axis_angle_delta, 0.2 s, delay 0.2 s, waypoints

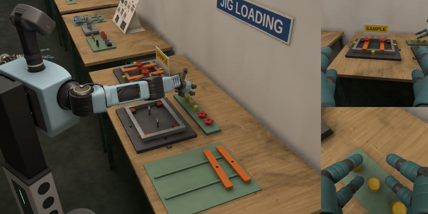R 754 -219 76, 74 20 -64, 26 -97 0, 31, tips 19 -23 131, 19 24 131, -19 24 131, -19 -24 131. L 354 401 267, 90 -42 -12, -42 -91 1, 112, tips 19 66 131, 19 -66 131, -19 -66 131, -19 66 131. Base. Camera -534 -1113 966, 64 55 -54, 63 -78 -4

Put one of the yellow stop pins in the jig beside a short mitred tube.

right position: 0.0 -0.1 -2.1; gripper: 3.1; thumb: 0.0 -0.1 0.0; middle: 0.0 0.0 0.0; ring: 0.0 0.1 0.0
left position: 0.0 0.1 0.0; rotation: 0.39 -0.83 -0.38 0.1
